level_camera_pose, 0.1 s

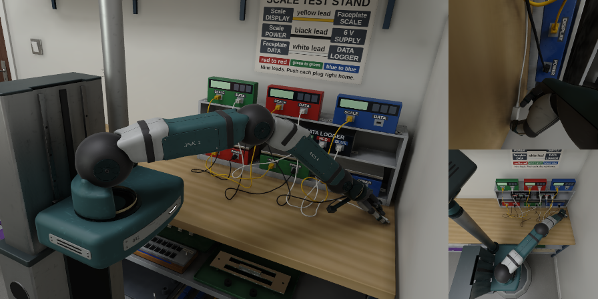R 543 566 905, 72 63 -29, 38 0 92, 20, tips 15 23 124, 15 72 125, 6 43 74. Base. Camera 584, 2 37 93, 100 -5 0
R636642476572563471538500592020t500500500i500500500m500500500 B500500500

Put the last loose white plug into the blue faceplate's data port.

R636643476572562471538500593019t500502500i500497500
